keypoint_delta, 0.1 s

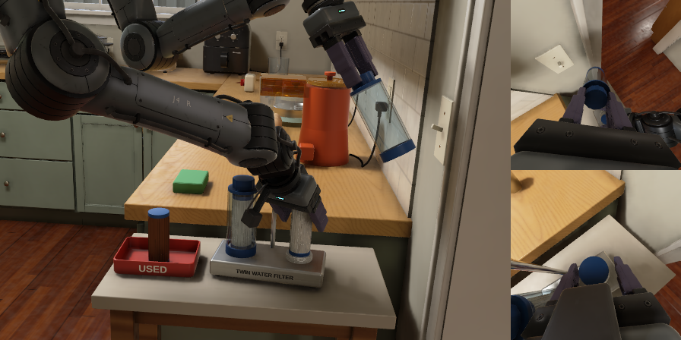R 105 381 988, 37 74 56, 83 0 -55, 66. L 181 113 966, 48 83 -28, -68 15 -72, 39. Base. Camera 497, 1 28 96, 100 -4 0

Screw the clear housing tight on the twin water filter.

R495497492 L490503501501503512488508498 B500500500
